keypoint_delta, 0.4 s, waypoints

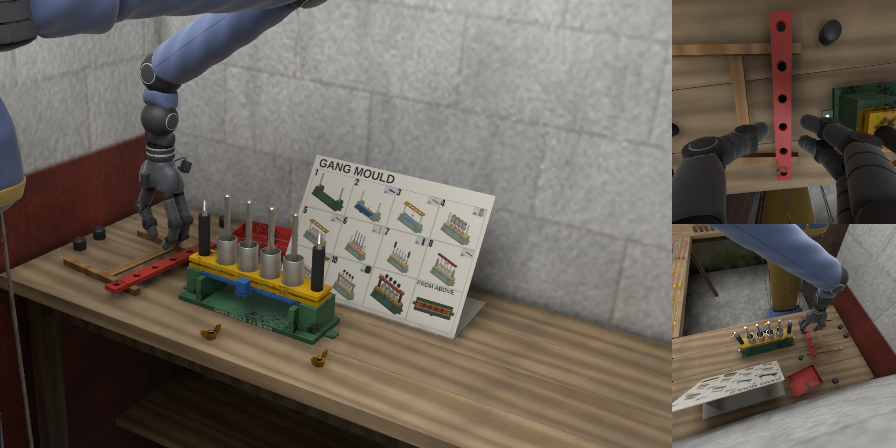R -336 764 1699, 0 100 -1, 77 -1 -63, 39, tips 0 -31 176, 15 30 178, -15 31 177. Base. Camera 860, 2 39 92, 100 -6 0

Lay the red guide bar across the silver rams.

R502566504494500502507501504t500500500i500500500m500500500 B500500500
